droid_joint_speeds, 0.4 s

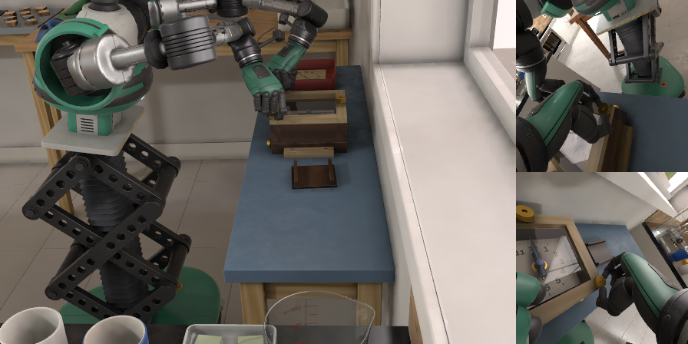R joints 117 26 -106 115 77 -105 139, 448 -85 942, 0 0 -100, 59 -81 0, 7, tips 12 32 107, 18 62 108, 6 44 63, -10 42 57, -22 42 51. L joints 98 35 -88 84 126 -91 -90, 460 73 941, 1 0 -100, 77 64 0, 9, tips 20 -30 107, 18 -63 108, 6 -44 63, -10 -42 56, -22 -41 51. Torso joints 217. Base. Camera 572 -1499 1552, -10 88 -47, 99 8 -7

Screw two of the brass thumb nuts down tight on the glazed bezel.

[0.00, 0.00, 0.00, 0.00, 0.00, 0.00, 0.00, 1.00, 0.002, 0.000, 0.000, -0.001, 0.002, 0.006, 0.000, 0.003, -0.001, 0.000, 0.003, -0.003, 0.000, 0.000, 0.000, 0.00, 0.02, 0.01, 0.02, 0.00, 0.05, 0.09, 0.89, 0.006, 0.038, 0.018, -0.007, -0.042, 0.022, 0.000, 0.003, 0.001, 0.000, 0.000, 0.000, 0.000, 0.000, 0.000, 0.000, 0.000, 0.001, 0.002]
